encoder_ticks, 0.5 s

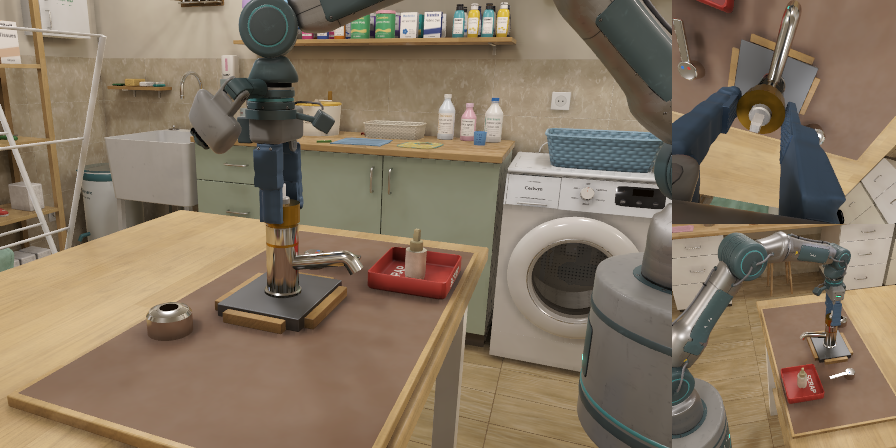R joints -38 39 74 0 68 24, 545 397 161, 0 0 -100, -24 97 0, 52. Torso joints 159. Camera 48 972 354, 54 -80 -26, -83 -56 1
1619,2486,2887,2047,2816,2316,52,159

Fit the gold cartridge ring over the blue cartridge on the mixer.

1639,2505,2854,2052,2824,2967,42,159
